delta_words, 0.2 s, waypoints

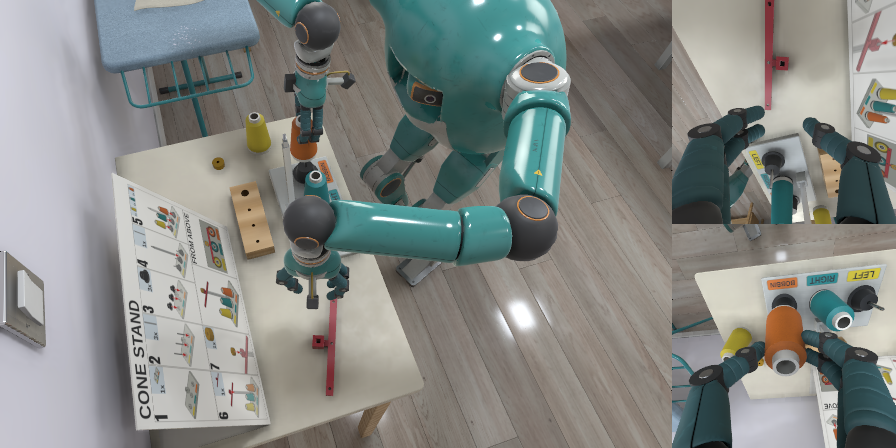R -51 775 664, -13 99 -3, 25 0 -97, 36, tips 0 -27 145, 12 26 146, -12 27 146. L -23 832 342, 1 100 0, -100 1 2, 42, tips 0 30 145, 12 -29 147, -12 -29 147. Base. Camera 964, 2 87 49, 100 -2 0

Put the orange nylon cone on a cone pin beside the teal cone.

R left 1 down 4 tipaway 0 close 15t500516495i500487496m500486496 L right 0 close 1t500500500i500500500m500500500 B500500500
